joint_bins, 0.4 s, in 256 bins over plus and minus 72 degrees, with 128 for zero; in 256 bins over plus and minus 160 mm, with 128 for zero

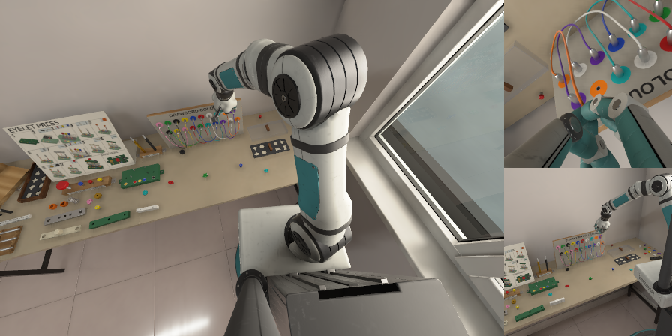R joints -26 22 101 -13 32 25, 643 254 270, 43 7 -90, 89 16 43, 30, tips 0 28 100, 3 -1 141, 12 19 147, -9 16 148, -8 1 144. Torso joints 709. Base. Camera 5 182 837, 48 -4 -88, -8 -100 0

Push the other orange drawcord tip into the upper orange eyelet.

128 137 132 119 114 137 48 128 128 128 128 128 128 128 128 128 125 130 127 128 128 128 128 128 128 128
